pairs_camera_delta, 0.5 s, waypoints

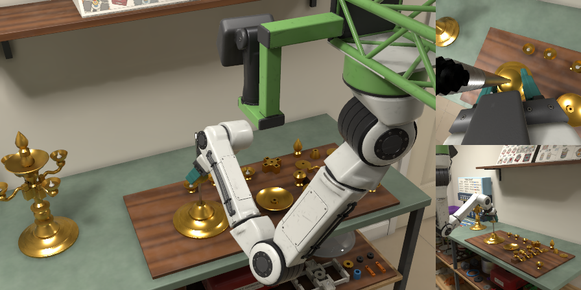R -56 82 1451, -44 47 76, 63 -44 64, 53. Base. Camera 1035, -4 -84 -54

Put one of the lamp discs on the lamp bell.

position x=+4 y=+72 z=+45 grip=-10 | base forward=+0 left=+0 turn_left=+0.0
